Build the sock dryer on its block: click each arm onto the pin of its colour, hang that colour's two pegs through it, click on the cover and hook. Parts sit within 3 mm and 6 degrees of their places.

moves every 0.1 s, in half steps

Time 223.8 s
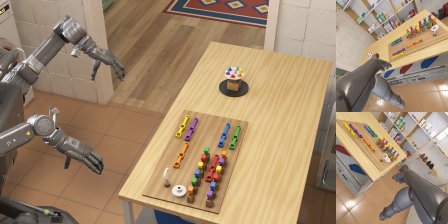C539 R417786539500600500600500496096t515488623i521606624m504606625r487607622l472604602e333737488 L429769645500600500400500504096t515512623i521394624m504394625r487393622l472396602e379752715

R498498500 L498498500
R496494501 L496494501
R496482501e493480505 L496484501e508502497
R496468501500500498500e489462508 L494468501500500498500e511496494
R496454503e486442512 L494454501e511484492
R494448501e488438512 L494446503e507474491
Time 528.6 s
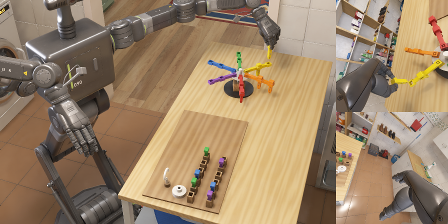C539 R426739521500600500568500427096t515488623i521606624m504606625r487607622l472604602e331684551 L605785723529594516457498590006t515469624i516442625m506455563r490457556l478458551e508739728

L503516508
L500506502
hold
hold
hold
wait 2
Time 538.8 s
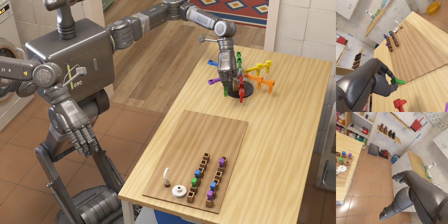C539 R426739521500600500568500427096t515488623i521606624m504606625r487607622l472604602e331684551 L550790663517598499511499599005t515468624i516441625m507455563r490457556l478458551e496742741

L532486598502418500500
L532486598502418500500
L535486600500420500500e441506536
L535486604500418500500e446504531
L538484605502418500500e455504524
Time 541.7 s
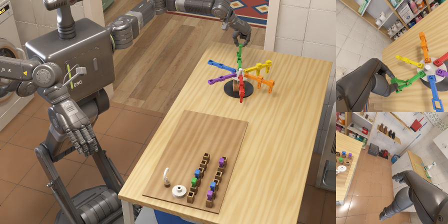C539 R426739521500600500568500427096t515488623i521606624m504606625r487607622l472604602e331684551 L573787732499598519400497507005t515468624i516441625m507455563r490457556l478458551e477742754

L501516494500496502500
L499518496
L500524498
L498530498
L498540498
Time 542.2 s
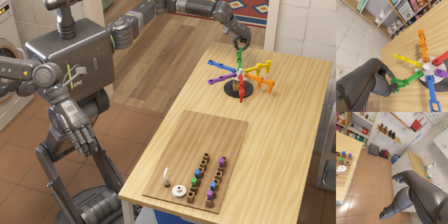C539 R426739521500600500568500427096t515488623i521606624m504606625r487607622l472604602e331684551 L573793731497598519400496505005t515468624i516441625m507455563r490457556l478458551e477742753

L498546498
L498546498e502508500
L500540498
L499528496
L500518498
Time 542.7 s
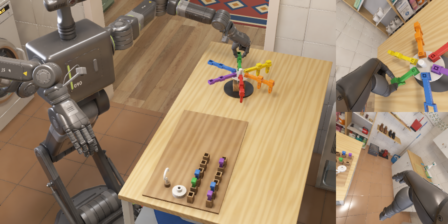C539 R426739521500600500568500427096t515488623i521606624m504606625r487607622l472604602e331685551 L573803732497598519400496505005t515468624i516441625m507455563r490457556l478458551e477743753

hold
hold
hold
L499496496t501490497i501509497
L499494496t500497499i500503499
L499492496t500501500i500499500
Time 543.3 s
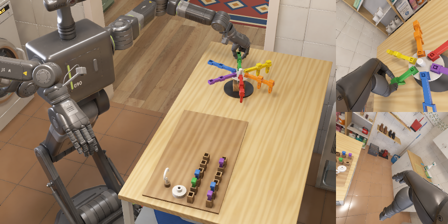C539 R426739521500600500568500427096t515488623i521606624m504606625r487607622l472604602e331685551 L572804732497598519400496505005t515468624i516441625m507455563r490457556l478458551e477743753

L500488498t500501500i500499500
L499474496t500502500i500498500
L498460488t500502500i500498500
L490456463500502500500t500505500i499494500m500500502r500501501l500501501
L479464433498502500500t500506500i499493500r500501502
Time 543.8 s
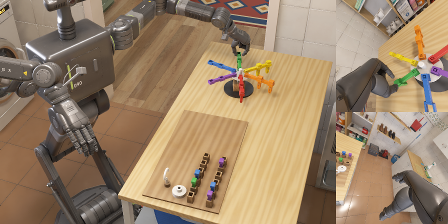C539 R426739521500600500568500427096t515488623i521606624m504606625r487607622l472604602e331685551 L572799731498598519400497505010t515471624i516438626m507455563r490457556l478458551e477742753

L467480400498504500500t500504500m500501507r500502506l500501504e510502496
L462494379498504500500i500497500m499501504r500501504l501501504e521502491
L457504361496504501500m499502505r500503504l501501506e530502487
L456506355496506501500m500501504r500502503e541498479
L454508354496506501500r500501503l500501504e550498473
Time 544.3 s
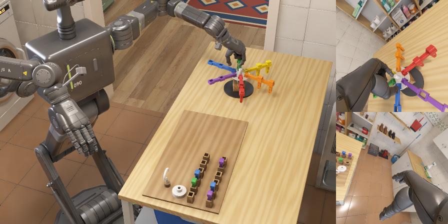C539 R426739521500600500568500427096t515488623i521606624m504606625r487607622l472604602e331684551 L563796702498599516400497508017t515476624i515431626m506458571r490461562l479460557e482742751

L454508356496506501500m500500502r500500502l500500502e561496462
L452506354496506501500m500499502r500500502e567496452
L454506356494506501500r500499501
L454506356494508499500r500499501
L454506356494508499500m500499501r500499501
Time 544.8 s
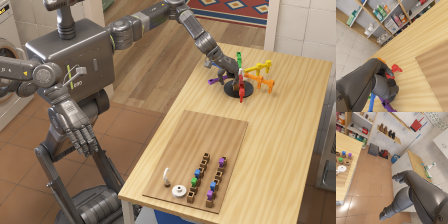C539 R426739521500600500568500427096t515488623i521606624m504606625r487607622l472604602e331684551 L552798669499599512401497514017t515476624i515430626m507457573r490460565l478461559e498741739

L452506354496508501500
L452506356496506501500e582496395
L452506356496506501500e576492386
L454504356494508499500e565492380
L454506358494508501500e556498371
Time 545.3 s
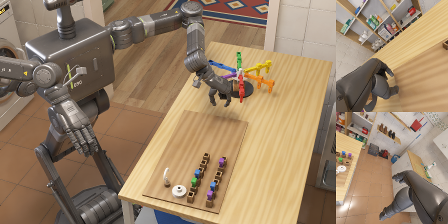C539 R426740521500600500568500427096t515488623i521606624m504606625r487607622l472604602e331684551 L541800635500600509402498519018t515476624i515430626m507456574r490460566l478460559e516740714

L452506358494508501500e547500365
Re500500502 L452506356494506501500
L452504358494506499500
L452504358494508501500
L453508360496508501500
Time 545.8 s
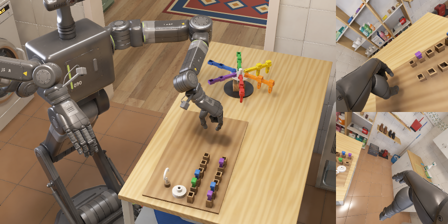C539 R426739521500600500568500427096t515488623i521606624m504606625r487607622l472604602e331684552 L529802601500600505403499525018t515476624i515430626m507456574r490460566l478460559e523740681

L453506360496506501500
L453506360494506499500
L453506364494506499500
L457504371494506499500e462510383
L461504385496504501500e458502395
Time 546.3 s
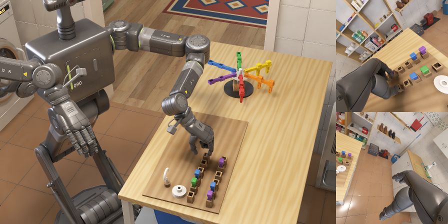C539 R426740520500600500568500427096t515488623i521606624m504606625r487607622l472604602e331684552 L518804568500600502405499530018t515476624i515430626m507456574r490460566l478460559e518744650

L465504398496504501500
L470510416
L477514435
L487522460498502498500
L495526481
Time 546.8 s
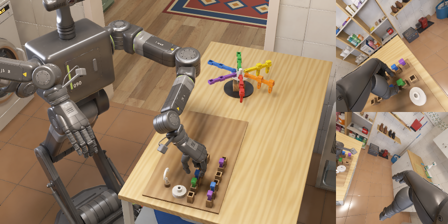C539 R426740520500600500568500427096t515488623i521606624m504606625r487607622l472604602e331683552 L512807548499600500405499532018t515476624i515430626m507456574r490460566l478460559e508747633

L499520496
L500508502498500500500
hold
hold
hold
hold
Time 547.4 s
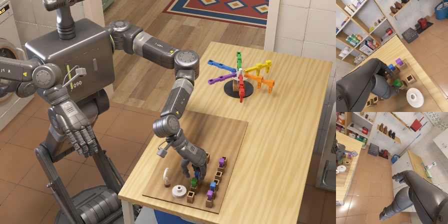C539 R426740520500600500568500427096t515488623i521606624m504606625r487607622l472604602e331683552 L512810547500600500405500532018t515476624i515430626m507456574r490460566l478460559e508748632

hold
L499498506
L499498508
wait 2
L501498504
hold
Lt500498500i500502500
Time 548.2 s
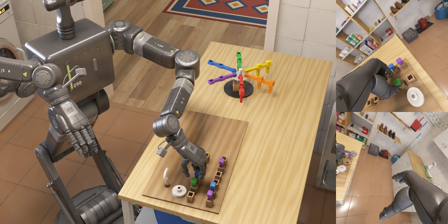C539 R426740520500600500568500427096t515488623i521606624m504606625r487607622l472604602e331683552 L512810548500600500405500532018t515476624i515430626m507456574r490460566l478460559e508748633

L500508502t500495500i500506500
L500520502t500495500
L498526502500498500500t500495500i500506500
L501518504t500496500i500506500
L499508504t500496500i501506500
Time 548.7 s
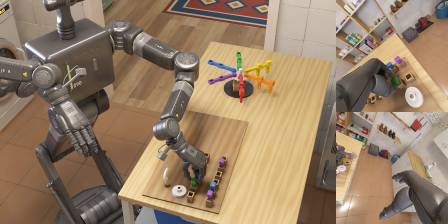C539 R426740520500600500568500427096t515488623i521606624m504606625r487607622l472604602e331683552 L512814548499600500405500531007t515469624i515438626m507456574r490460566l478460559e508751632

Lt500496500i501506500
Lt501497499i501504499
L500498502t501492498i501509497m500500498r500500498l501500498
L500484502t501487496i502513495m500500497r500500497
L500464502t501487496m500500497l501500497
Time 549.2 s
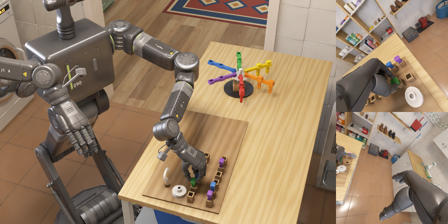C539 R426740520500600500568500427096t515488623i521606624m504606625r487607622l472604602e331683552 L512814548499600500405500531005t515469625i516441626m507456572r490460564l479460558e508751632

L501436504t501485495i502513495m500500497r500500497e507464503
L502420510m500500497r500500497l500500498e509452507
L512412537t501486496i502514495m500500497r500500497l500500498
L522420573500498500500m500500497r500500497l500500498
L534440610
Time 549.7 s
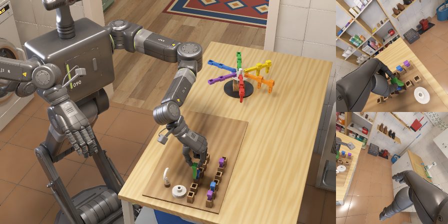C539 R426740520500600500568500427096t515488623i521606624m504606625r487607622l472604602e331683551 L513799552500600500405500531004t515468624i516441626m507456568r490460560l479460555e512741639

L540462633500496502500m500500497r500499497l500499498e554478621
L544478643500496502500e545482628
Re500504500 L544488645502494502500m500500497l500499498
L542486643
L542494643502494502500m500499498r499499499l500499499e516498643
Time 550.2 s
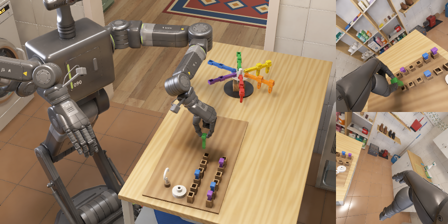C539 R426740521500600500568500427096t515488623i521606624m504606625r487607622l472604602e331683551 L523792586499600500404499528004t515468624i516441626m507456564r490459557l478459552e523738669

L542488643e502494646
L542490645502494500500e490496648
L542490645502494500500r500498499e476502648
L544490643502494500500e463504646
L543490641500494502500e450506642
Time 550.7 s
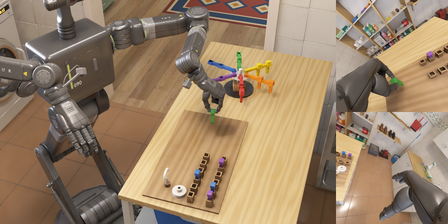C539 R426739521500600500568500427096t515488623i521606624m504606625r487607622l472604602e331683551 L533790616499600500403499524005t515468624i516441626m507455563r490457556l478458551e520738704

L541490641500494502500
L541488641500494502500
L541490641502494500500
L543490641502492500500
L543490641502492500500
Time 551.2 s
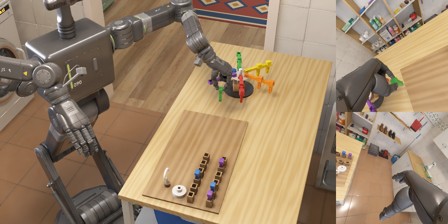C539 R426739521500600500568500427096t515488623i521606624m504606625r487607622l472604602e331683551 L544787652499600500402498519005t515468624i516441626m507455563r490457556l478458551e503740734

L543490641502492500500e406514584
L543490639502494500500e410518570
L543488639502494500500e416520558
L543488639500494500500
L543490639500494500500
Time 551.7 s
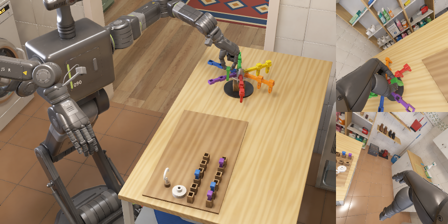C539 R426739521500600500568500427096t515488623i521606624m504606625r487607622l472604602e331683551 L554785682498600501401498514005t515468624i516441626m507455563r490457556l478458551e482743751

L543490637502494500500
L543490637e457512519
L543490637502496500500
L542490635502496500500
L539488627502494500500
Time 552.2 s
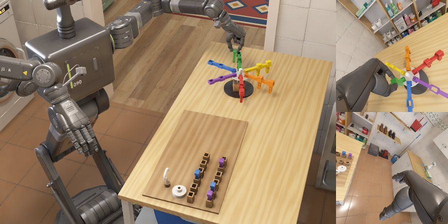C539 R426739521500600500568500427096t515488623i521606624m504606625r487607622l472604602e331683551 L564783716498600501401498510005t515468624i516441626m507455563r490457556l478458551e472745755

L535490616
L531492602500496500500e510508496
L528498585
L524504569502498500500
L516516546
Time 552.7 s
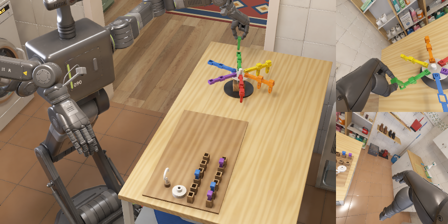C539 R426739521500600500568500427096t515488623i521606624m504606625r487607622l472604602e331684551 L572783741497600501400497507005t515468624i516441626m507455563r490457556l478458551e474746755

L508524523
L503520506
hold
L500500498
hold
hold
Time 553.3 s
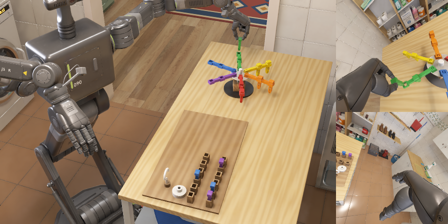C539 R426739521500600500568500427096t515488623i521606624m504606625r487607622l472604602e331684551 L574787746498600502400498507005t515468624i516441626m507455563r490457556l478458551e474746755

hold
Lt502486496
L501498492
L500498490
hold
hold
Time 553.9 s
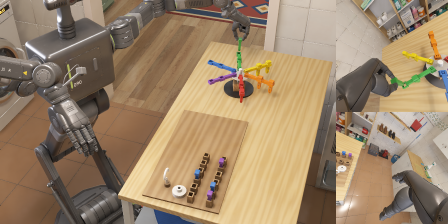C539 R426739521500600500568500427096t515488623i521606624m504606625r487607622l472604602e331684551 L574787745498600502400498506005t515468624i516441626m507455563r490457556l478458551e474746755

hold
L499504496498498502500
L499510496
L500516498
L500518498
L500524498
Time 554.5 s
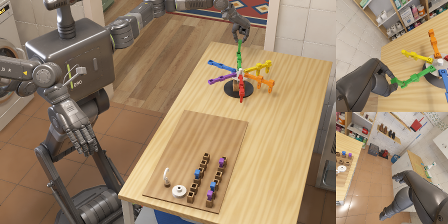C539 R426739521500600500568500427096t515488623i521606624m504606625r487607622l472604602e331684551 L574790745497600501400497506005t515468624i516441626m507455563r490457556l478458551e474746755

L499530496
L497538496
L498544498
L498546498
L498540498
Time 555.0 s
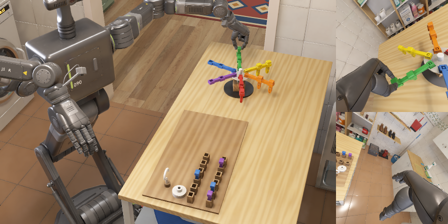C539 R426739521500600500568500427096t515488623i521606624m504606625r487607622l472604602e331684551 L573800746497600501400497506005t515468624i516441626m507455563r490457556l478458551e473747755

L498530498
L500518498
hold
L499502496
L499498496
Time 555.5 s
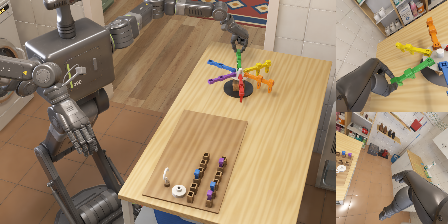C539 R426739521500600500568500427096t515488623i521606624m504606625r487607622l472604602e331684551 L573804746497600501400497506005t515468624i516441626m507455563r490457556l478458551e473748755

hold
hold
Lt501493498i501507498
L499494496t499500500i500501500
L499492496t500501500i500499500
L500486498t500501500i500499500
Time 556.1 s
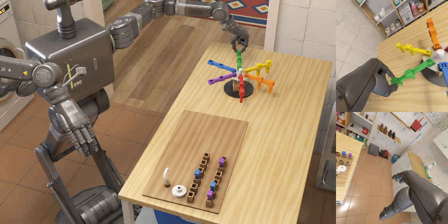C539 R426739521500600500568500427096t515488623i521606624m504606625r487607622l472604602e331684551 L573803745497600501400497506007t515469625i515440626m507455563r490457556l478458551e473748755

L499474496t501502500i500498500e500502500
L496458488t500503500i499497500e496504501
L490456461t500507500i499491500m500502503r500502504l501502502e492498503
L480464430500502500500t500505500m500501504r500501503l500501503
L471484397498504500500i500495500m499501507r500502507l500502506
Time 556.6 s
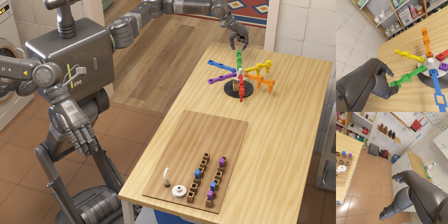C539 R426739521500600500568500427096t515488623i521606624m504606625r487607622l472604602e331683551 L571796740497600501400497506016t515475625i515431626m507456566r490458558l478460553e472747755

L463494374
L459504361496504501500m500500502r500500504l500500503e502496500
L456506353496506501500i500501499m500500502r500500502l501500502e510502496
L457506351496506501500m500500502r500500502e525502490
L457506351496506501500e534496486
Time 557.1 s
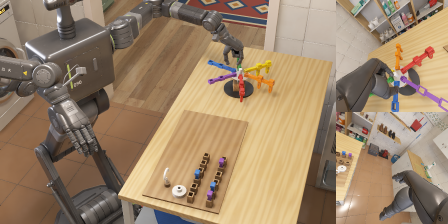C539 R426739521500600500568500427096t515488623i521606624m504606625r487607622l472604602e331684551 L562796709497600499401497510017t515476625i515431625m506457571r490459564l479461559e473747755

L458506353494506501500m500500502l500500501e547494478
L455506351494508501500m500500502r500501501e553494475
L455506351494508501500m500500502e565492465
L455506351496506501500m500500502e576488455
L455508351496506501500
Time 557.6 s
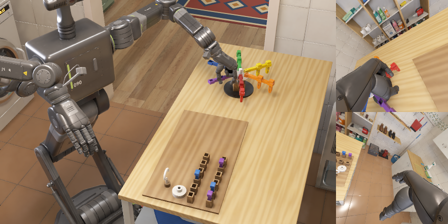C539 R426739521500600500568500427096t515488623i521606624m504606625r487607622l472604602e331684551 L550799671497600495401497516017t515476625i515431625m506457574r490460566l478461559e487745748

L455506351496506499500
L456508353494508501500
L456506353494508501500
L456506353494508501500
L456506353496506501500
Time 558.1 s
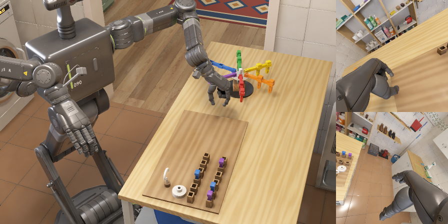C539 R426739521500600500568500427096t515488623i521606624m504606625r487607622l472604602e331683551 L541800640496600492402498521017t515476625i515431625m506457574r490460566l478461559e508740728

L455506351496506501500e577484366
L456506353496506501500e566486357
L456504355494508499500e547486356
L454506356e538494352
L454504356496506499500e522498352
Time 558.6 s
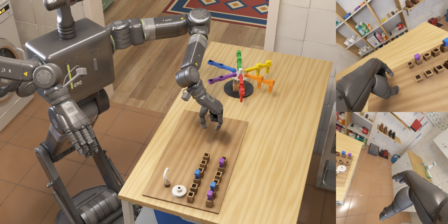C539 R426740521500600500568500427096t515488623i521606624m504606625r487607622l472604602e331683551 L529802602495599488404499527017t515476625i515431625m506457574r490460566l478461559e522737694

L454506356496506501500e512502352
Re500506498 L457506361496506501500e500506362
L458506365496506501500e488508366
L462502379496504501500e480506382
L464504394496504501500
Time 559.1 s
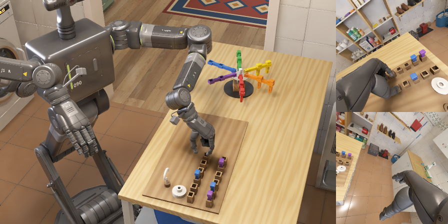C539 R426739520500600500568500427096t515488623i521606624m504606625r487607622l472604602e331684551 L520804573494599487405499531017t515476625i515431625m506457574r490460566l478461559e521738661

L472510415
L477518435498502498500
L487522458498502498500
L492526479
L499520494
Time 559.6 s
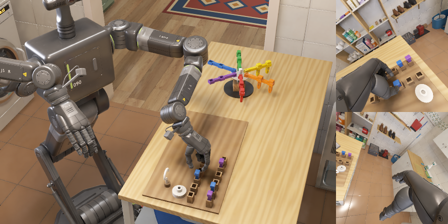C539 R426740520500600500568500427096t515488623i521606624m504606625r487607622l472604602e331683551 L515809558494599486405499532017t515476625i515431625m506457574r490460566l478461559e517742647

L500508500498500500500
L500500502
hold
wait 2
L501498504
L499498508
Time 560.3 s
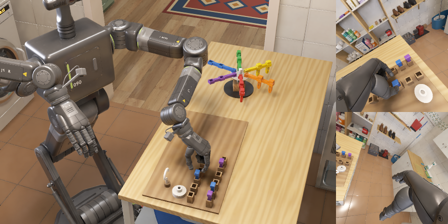C539 R426740520500600500568500427096t515488623i521606624m504606625r487607622l472604602e331683551 L515810558494599485405499532017t515476625i515431625m506457574r490460566l478461559e517743647

hold
hold
L501496504
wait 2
L501512504500498500500t500497500i500502500
L501524506t500494500i500504500
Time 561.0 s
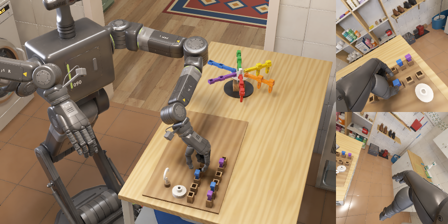C539 R426740520500600500568500427096t515488623i521606624m504606625r487607622l472604602e331683551 L515810558494599485405499532017t515475625i515431625m506457574r490460566l478461559e517744648

L501528506
L501518504t500495500i500504500e500504498
Lt500495500i500504500
Lt500495500i500504500
Lt500495500i500504500
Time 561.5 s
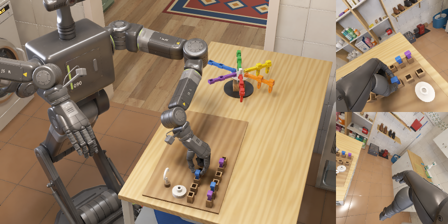C539 R426740520500600500568500427096t515488623i521606624m504606625r487607622l472604602e331684551 L515815559494599485405499531006t515467625i515437625m506457574r490460566l478461559e517745648

L500492502t500497500
L500478502t500496498i501505498m500500499
L500458502t501491497i502509497m500500497r500500498l501500498
L501434506t501487495i502512496r500500497
L503422518m500500497r500500497l501500497
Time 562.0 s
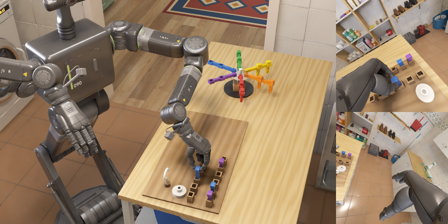C539 R426740520500600500568500427096t515488623i521606624m504606625r487607622l472604602e331684551 L515808559494599485405499531003t515466624i516438625m507457572r490460564l479461558e517742648

L511428555m500500497r500500497e519460556
Re502494500 L520448596m500500497r500500497l501500498e527466593
L527466627m500500497r500500497l500500498e529476625
L530478643e521486638
L530482647m500500497r500500497l500500498e510492648
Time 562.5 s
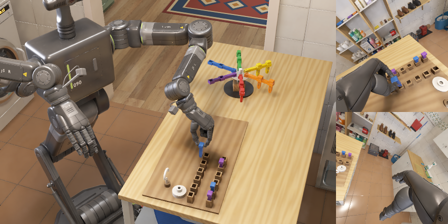C539 R426740520500600500568500427096t515488623i521606624m504606625r487607622l472604602e331683551 L520797580495599485405500531003t515465624i516438625m507456568r490460560l479461555e523735670

Re500500502 L528482645e497498655
L528482643m500500497r500499498l500499498e485504656
Re500494500 L528482643500498502500e469506657
L530486645500488502500t501489497m500499498r500499499l500499498e456508653
L528486645502478500500
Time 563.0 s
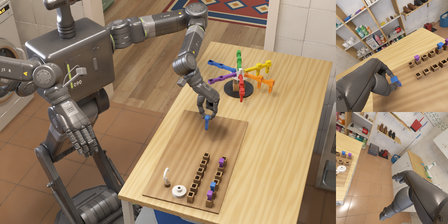C539 R426740521500600500568501427096t515488623i521606624m504606625r487607622l472604602e331684551 L527793614494599484404499529003t515465624i516438625m507456564r490460558l478459552e518736707

L528480643502466500500m500499498r499499499l500499499
L528482643502458500500
L527484641502450500500
L528484643502446500500r500498499
L527482641502444500500
